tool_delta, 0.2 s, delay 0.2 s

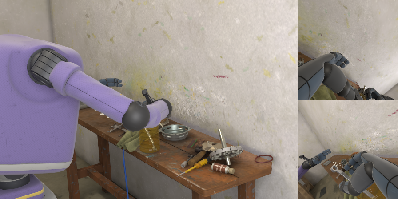R -75 571 1919, -79 38 49, 51 -3 86, 31, tips 17 16 105, 26 63 106, 7 63 106. L -204 521 2139, 59 -2 -81, -81 2 -59, 83, tips 17 11 104, 26 -92 107, 7 -92 107. Camera 1369, -1 27 96, 100 6 0

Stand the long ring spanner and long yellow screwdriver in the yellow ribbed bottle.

R500501489500500500491t501509499i500494499m500497500
